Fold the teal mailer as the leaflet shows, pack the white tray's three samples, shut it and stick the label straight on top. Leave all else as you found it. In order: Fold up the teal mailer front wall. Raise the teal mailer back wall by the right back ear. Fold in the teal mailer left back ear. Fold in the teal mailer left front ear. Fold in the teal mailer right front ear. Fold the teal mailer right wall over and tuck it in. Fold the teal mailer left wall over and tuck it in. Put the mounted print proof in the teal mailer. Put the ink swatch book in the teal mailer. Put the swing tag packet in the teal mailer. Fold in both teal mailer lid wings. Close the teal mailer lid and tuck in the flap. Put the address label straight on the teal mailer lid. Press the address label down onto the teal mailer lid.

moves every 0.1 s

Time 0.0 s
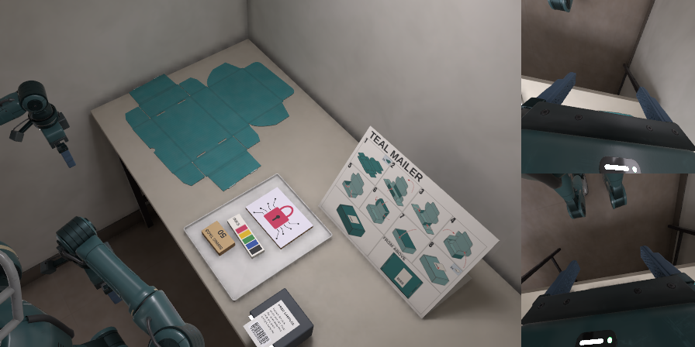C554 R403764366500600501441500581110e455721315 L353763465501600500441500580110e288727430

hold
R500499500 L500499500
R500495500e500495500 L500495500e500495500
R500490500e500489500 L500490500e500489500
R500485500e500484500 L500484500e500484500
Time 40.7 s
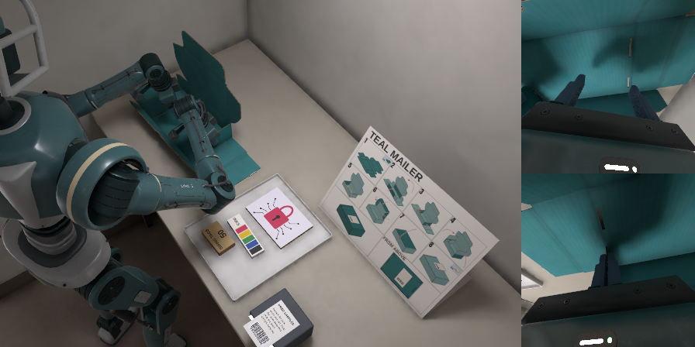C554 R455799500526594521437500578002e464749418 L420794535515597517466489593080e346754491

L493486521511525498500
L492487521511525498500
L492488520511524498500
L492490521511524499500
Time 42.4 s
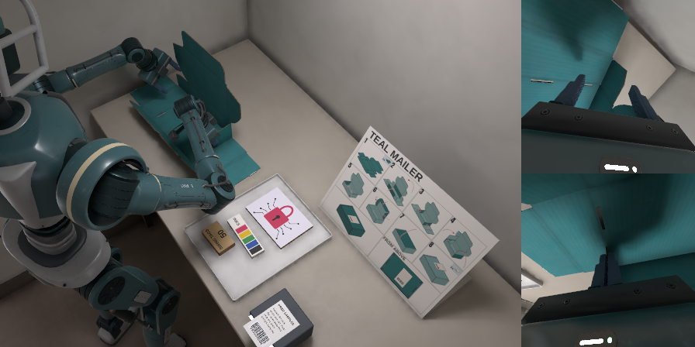C554 R455799500526594521437500578002e464749418 L414791564537588531553453570080e331745505

L507522507502499498500
L507522508502500498500
L506515506
L503507503
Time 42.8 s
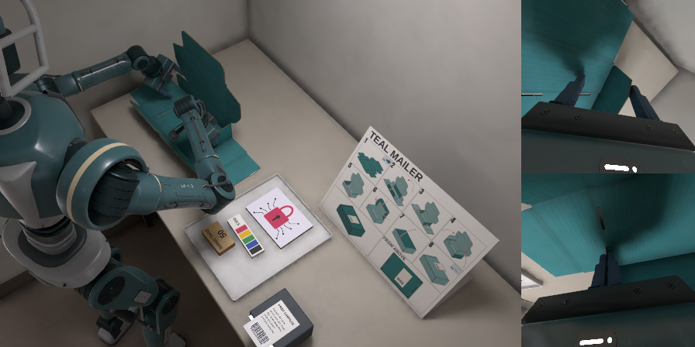C554 R455799500526594521437500578002e464749418 L417798566539586533552450569080e335746504

L497502495497495499500
L490501485492486498500
L489501474485475497500
L493500466478464496500
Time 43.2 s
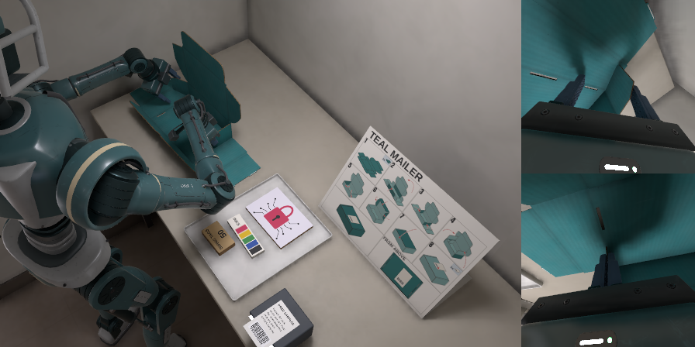C554 R455799500526594521437500578002e464749418 L413798559534589530529460587080e333749501

L502501463475456495500
L510502464476452494500
L516504467479452494500
L518505472484456494500
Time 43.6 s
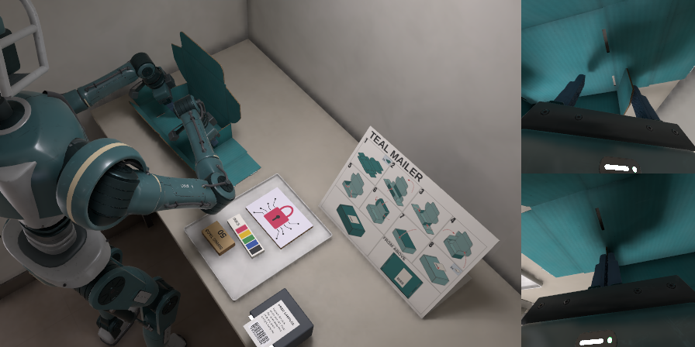C554 R455799500526594521437500578002e464749418 L418799544525595520463490592080e340754493

L521507476489465494500
L525510478494476494500
L527510481497487494500
L526506488498496494500
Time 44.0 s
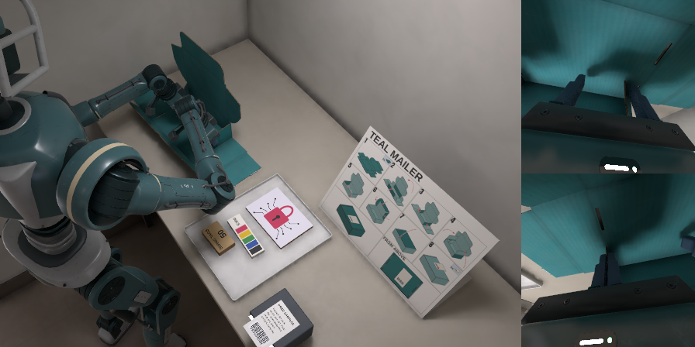C554 R455799500526594521437500578002e464749418 L428802535527594521437501577080e349757485

L525502496498500494500
L523500501499501494500
L521499503500501494500
L517499505500501495500
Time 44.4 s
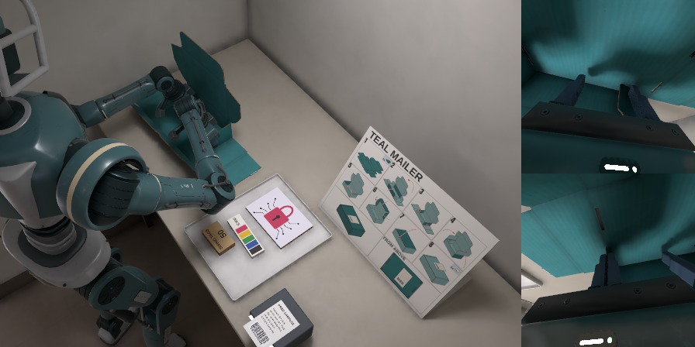C554 R455799500525594521437500578002e464749418 L437802535535592519438507578080e354755484

L512499504
L506500502
L502501501500500499500
hold
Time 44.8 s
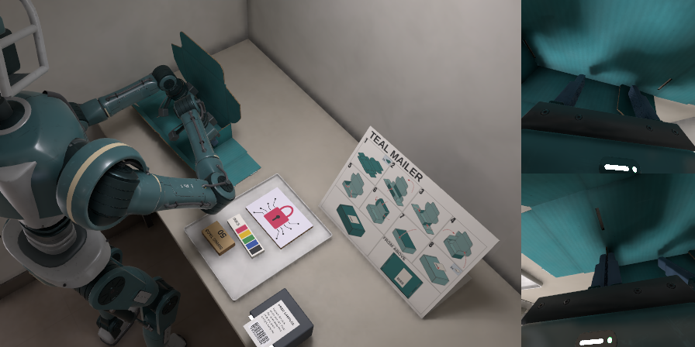C554 R455799500525594521437500578002e464749418 L439802536537591519438509578080e356754485

hold
L487495488492501507460
L473488476486502514460
L465475479487506516460
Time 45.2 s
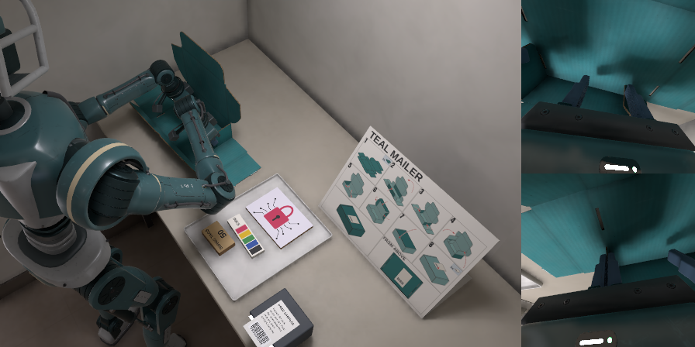C554 R455799500525594521437500578002e464749418 L432798530526596507438511578061e355754485

L462467489492510514460
L456467498496516511460
L451475502500522509460
L448483504502527507462
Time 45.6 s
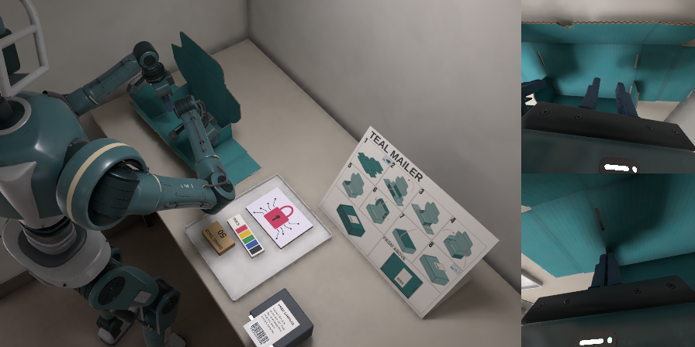C554 R455799500525594521437500578002e464749418 L416787529514599499455507589030e348754491

L449489505503528506500
L449492505503529505500
L450496504503529505500e448491518
L451506503503529504500e441485521
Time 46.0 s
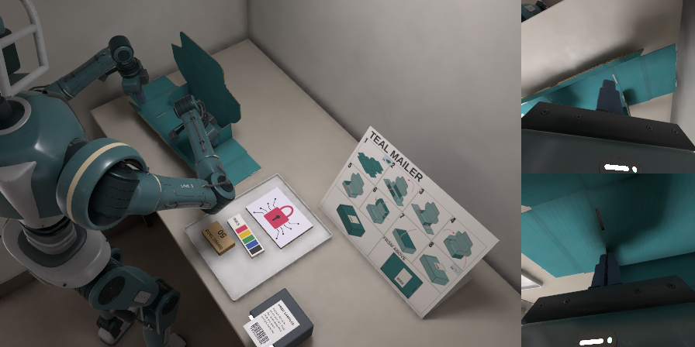C554 R455799500525594521437500578002e464749418 L393783531506600501499499600000e329753497

L453517501502528504500e444487512
L461528501501525504500
L472535503502522503500
L487540507501517502500
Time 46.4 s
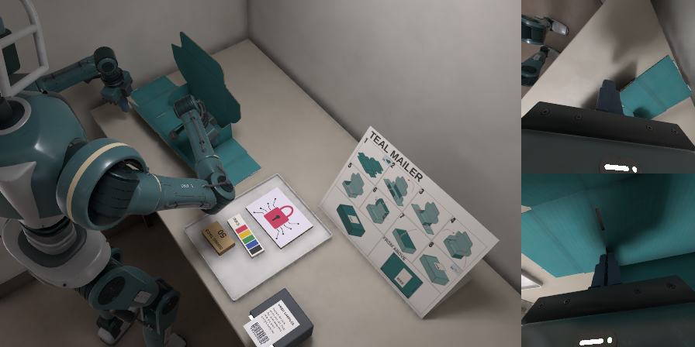C554 R455799500525594521437500578002e464749418 L378795532502600502534497594000e310749499

L501539513500512501500
L517525522500509500500
L528511528501508500500
L537503528501510500500
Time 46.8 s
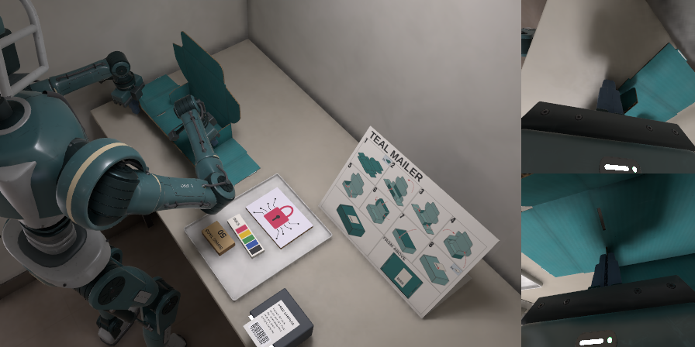C554 R455799500525594521437500578002e464749418 L383804540502600502545498589000e317749501

L541502522500513500500
L544500510499515498500
L544499496499516497500
L539500481499516498500
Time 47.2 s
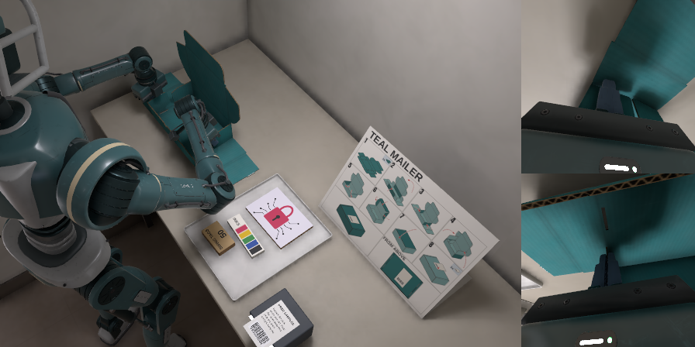C554 R455800500526594521437500578002e464749418 L403804544505600499565498576000e335745504

L531500471499514498500
L519500466499510499500
L507500467500507500500
L499501469500505500500
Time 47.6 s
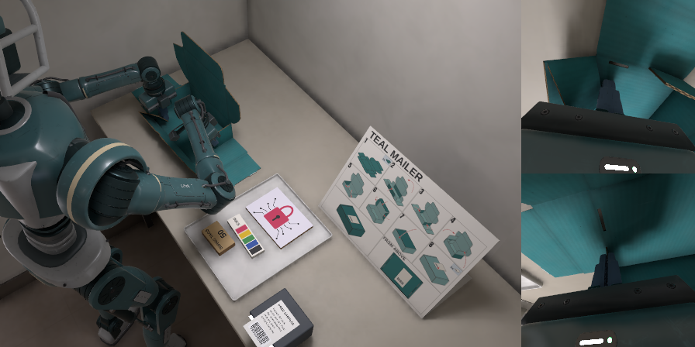C554 R455800500525594521437500578002e464749418 L410804530505600498575497566000e338747502

L495501473500503499500
L495500483
R499503499499500501500
hold
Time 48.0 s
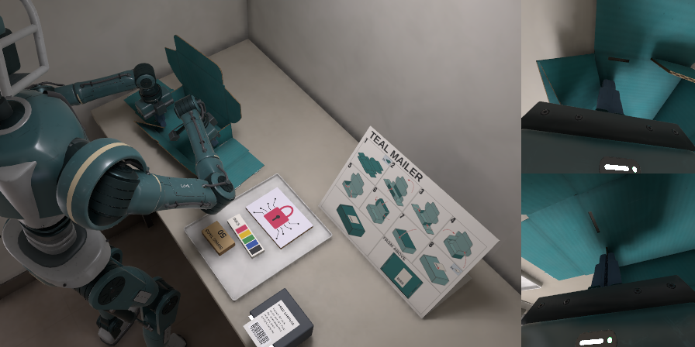C554 R455800500525595521437500578002e464749418 L408804524506600498576496565000e334750500

hold
L511494512499500502540
L521486522499501504540
L521471521500501504540
